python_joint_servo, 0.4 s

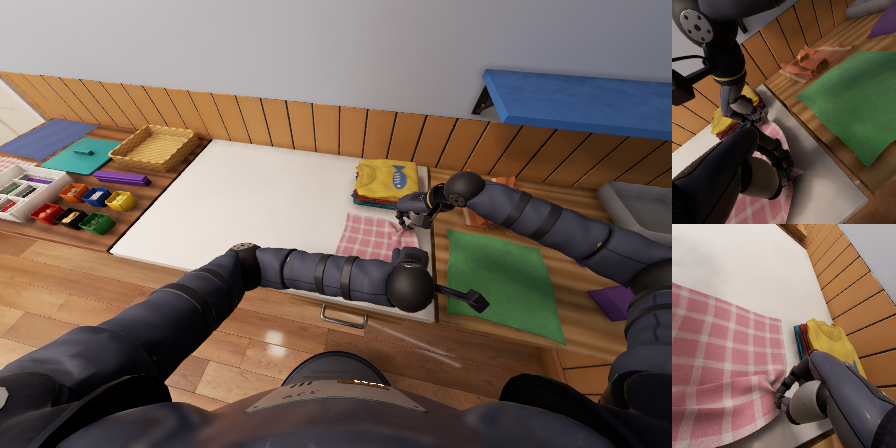R joints 57 56 -71 110 62 -59 9, 510 -206 847, -4 -14 -99, 73 67 -13, 0, tips 15 41 123, 17 52 124, 6 45 62, -10 43 56, -22 42 51. L joints 51 -4 -87 109 14 -95 81, 345 -187 857, 0 -12 -99, -94 35 -5, 0, tips 17 -44 122, 24 -56 125, 6 -51 123, -11 -43 56, -22 -42 51. Torso joints 674. Base. Head 0 53. Camera 124 0 1377, 60 0 -80, 0 -100 0
right.servo_j([1.003, 0.980, -1.239, 1.916, 1.077, -1.029, 0.161])
right.gripper.move(0.000)
right.move_thumb(0.015, 0.041, 0.123)
right.move_index(0.017, 0.052, 0.124)
right.move_middle(0.006, 0.045, 0.062)
right.move_ring(-0.010, 0.043, 0.056)
right.move_little(-0.022, 0.042, 0.051)
left.servo_j([0.882, -0.077, -1.525, 1.900, 0.245, -1.663, 1.408])
left.gripper.move(0.000)
left.move_thumb(0.017, -0.044, 0.122)
left.move_index(0.024, -0.056, 0.125)
left.move_middle(0.006, -0.051, 0.123)
left.move_ring(-0.011, -0.043, 0.056)
left.move_little(-0.022, -0.042, 0.051)
torso.move(0.674)
base.move(0.000, 0.000, 0.000)
head.move(-0.002, 0.931)

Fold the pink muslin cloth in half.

right.servo_j([1.103, 0.865, -1.255, 1.911, 1.046, -1.239, 0.231])
right.move_thumb(0.018, 0.056, 0.117)
right.move_index(0.019, 0.038, 0.118)
right.move_middle(0.006, 0.045, 0.063)
right.move_little(-0.021, 0.041, 0.051)
left.servo_j([0.877, 0.046, -1.436, 2.057, 0.283, -1.632, 1.408])
left.move_thumb(0.018, -0.058, 0.116)
left.move_index(0.022, -0.047, 0.122)
left.move_middle(0.005, -0.045, 0.120)
